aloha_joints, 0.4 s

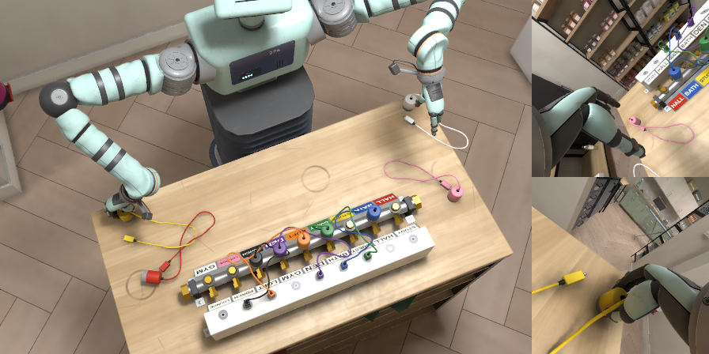R joints 92 111 -114 129 -150 107 -67, 284 -511 35, 0 0 -100, -28 -96 0, 28, tips 13 16 105, 20 56 106, 6 57 106. L joints 95 100 -61 122 117 -91 75, 443 308 279, 0 0 -100, -100 0 0, 52, tips 12 5 105, 13 -83 105, 6 -37 62. Torso joints 256. Base. Camera 970 -275 1572, -38 11 -92, 37 93 -4
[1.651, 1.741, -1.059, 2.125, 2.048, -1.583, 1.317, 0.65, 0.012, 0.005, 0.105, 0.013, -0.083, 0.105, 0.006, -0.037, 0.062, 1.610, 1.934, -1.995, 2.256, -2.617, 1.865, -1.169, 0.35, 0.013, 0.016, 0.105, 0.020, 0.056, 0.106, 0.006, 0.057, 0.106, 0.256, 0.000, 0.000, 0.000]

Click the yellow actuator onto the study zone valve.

[1.651, 1.742, -1.058, 2.125, 2.049, -1.583, 1.317, 0.65, 0.012, 0.006, 0.104, 0.013, -0.084, 0.105, 0.006, -0.037, 0.062, 1.622, 1.951, -1.975, 2.272, -2.620, 1.903, -1.199, 0.16, 0.015, 0.041, 0.098, 0.018, 0.043, 0.102, 0.004, 0.043, 0.101, 0.256, 0.000, 0.000, 0.000]
